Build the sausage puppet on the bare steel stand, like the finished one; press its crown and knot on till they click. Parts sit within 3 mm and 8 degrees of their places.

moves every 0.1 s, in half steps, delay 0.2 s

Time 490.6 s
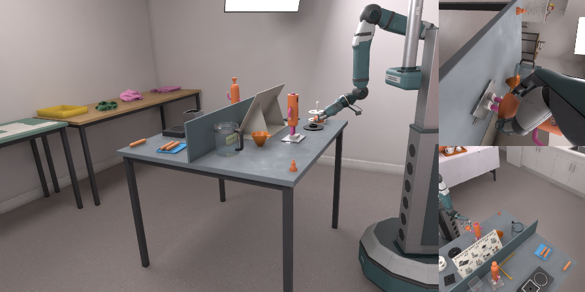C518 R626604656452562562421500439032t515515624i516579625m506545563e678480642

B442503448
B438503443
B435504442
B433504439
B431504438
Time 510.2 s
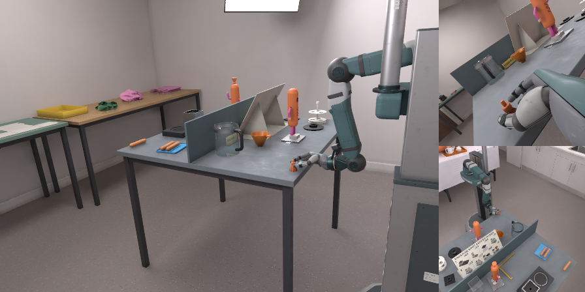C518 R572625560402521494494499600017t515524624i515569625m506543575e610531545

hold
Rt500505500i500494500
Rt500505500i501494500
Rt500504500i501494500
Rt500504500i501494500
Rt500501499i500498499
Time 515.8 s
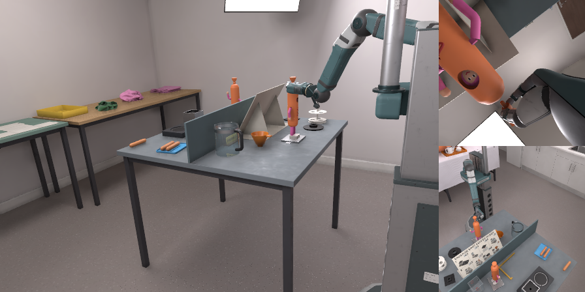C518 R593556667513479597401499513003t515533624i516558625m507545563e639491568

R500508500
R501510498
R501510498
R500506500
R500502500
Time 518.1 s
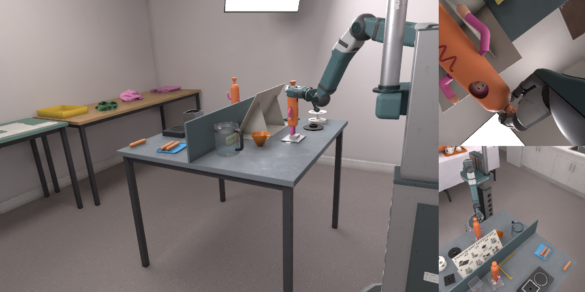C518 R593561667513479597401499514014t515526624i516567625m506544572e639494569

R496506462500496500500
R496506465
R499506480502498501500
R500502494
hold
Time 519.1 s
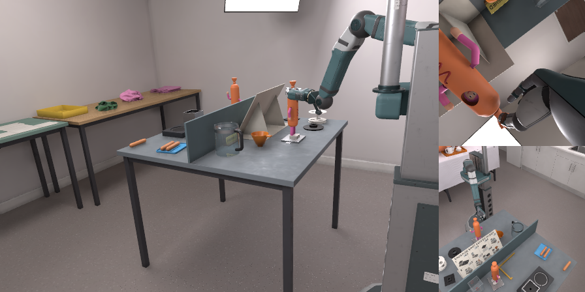C518 R592561658511481598401499511014t515526624i516567625m506544574e638490567

R530410478455504509500t500498501i499503501m500500501
R527416484452506509500
R516452509450508509500
R504490535450512509500
R492516554450514509500
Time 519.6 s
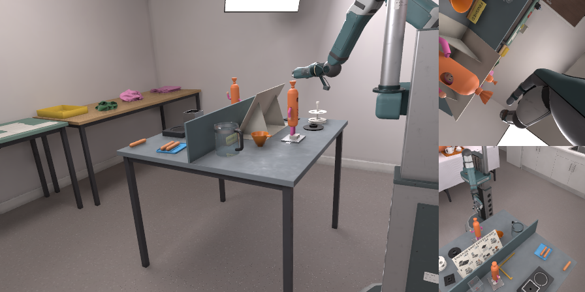C518 R599541653512519597401497513008t516531624i515563625m506544574e648459552

R488526559451516508500
R490522545462514507500
R493514526475510505500
R498506511
R499502502
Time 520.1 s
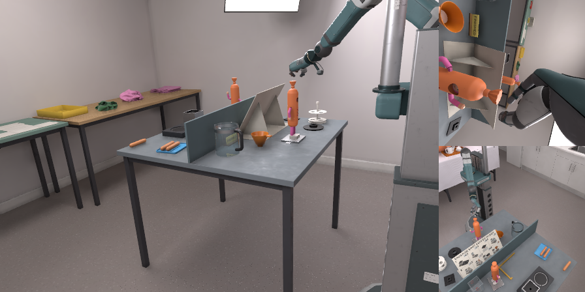C518 R598545665520559578404498527011t515529625i515565626m506544575e650461554

R498502499500500500500
hold
hold
R500510500
R499518502
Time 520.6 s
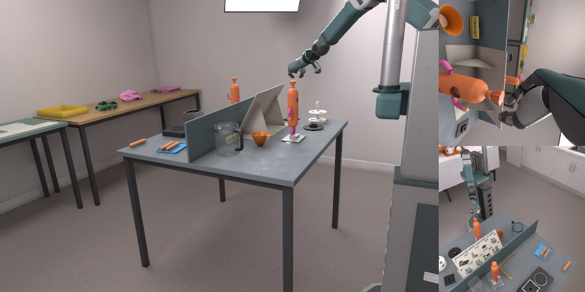C518 R597547666521564574404498529011t515529625i515565626m506544575e649462556

R499520502
R500518500
R501518498
R503524497
R501530498
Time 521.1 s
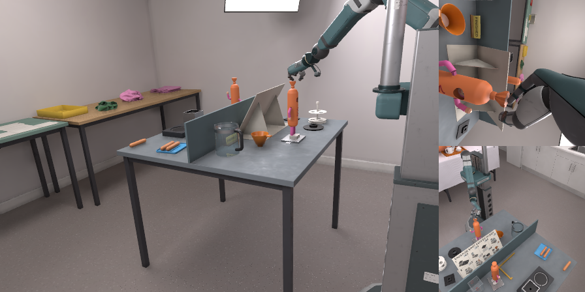C518 R597550666521563575404498529011t515529625i515565626m506544575e648464557

R501536498
R503542497
R504546498i501497499
R504546501i502495499
Ri502493499
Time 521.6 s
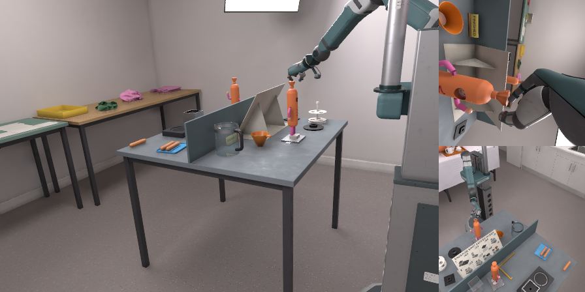C518 R597551666520561577404495529013t515528625i514570626m506544575e648465558

Ri502491499
Ri503489499
Ri503488499
Ri503488498
Ri503488498
Ri503489498
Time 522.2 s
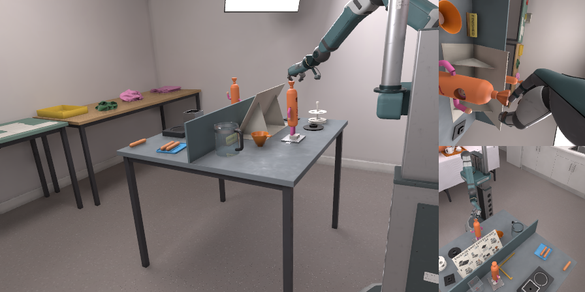C518 R597551666519561577405493529014t515528625i514570626m506543575e648465558

Ri503489498
hold
hold
hold
R504544501i502493498
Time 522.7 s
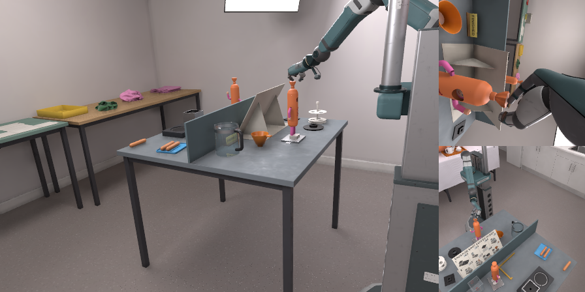C518 R597551666519561577404494529011t515528625i515564625m506543575e648465558

R504532501t500488500i503507500
R504516501t500481500i503517500
R503496503i503520500
R503476500i504516500
R510454485i503511500
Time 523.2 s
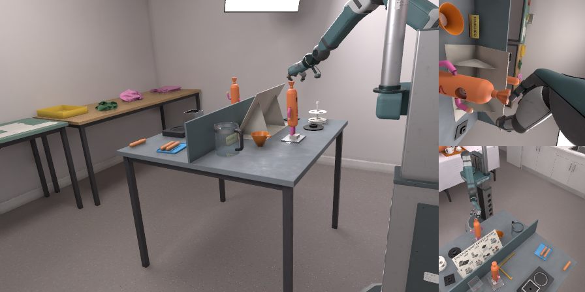C518 R597550666520562575404496529030t515515625i515576625m506544575e648465557

R520442465i499503500
R531454440498500499500i497498501
R537468424
R540476418
R541478419
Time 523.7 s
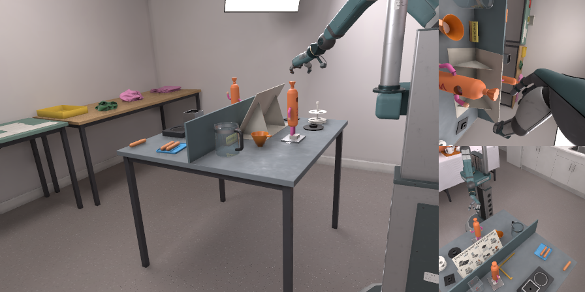C518 R602539656521563574404498529041t515509625i516586625m506544575e652454549

R534484437i500499500
R521490457498500499500
R510496479
hold
R503502500500500500500
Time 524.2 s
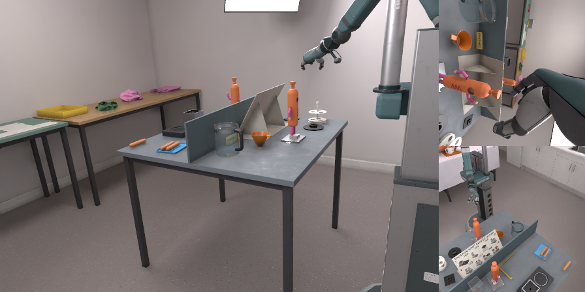C518 R610534639521564574404499528040t515509625i515585626m506544575e660443535

hold
hold
hold
hold
hold
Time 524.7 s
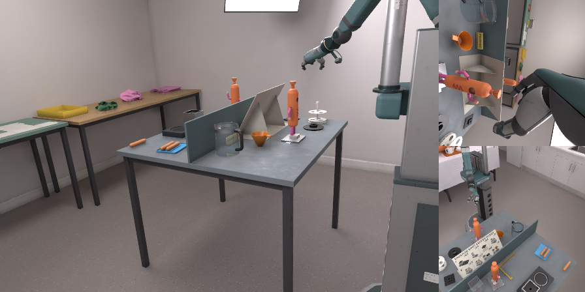C518 R610535639521564574404499528040t515509625i515585626m506544575e660442534

hold
hold
hold
hold
hold
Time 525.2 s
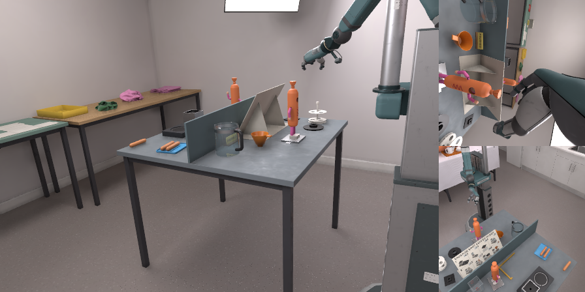C518 R610535639521564574404499528040t515509625i515585626m506544575e660442534

done
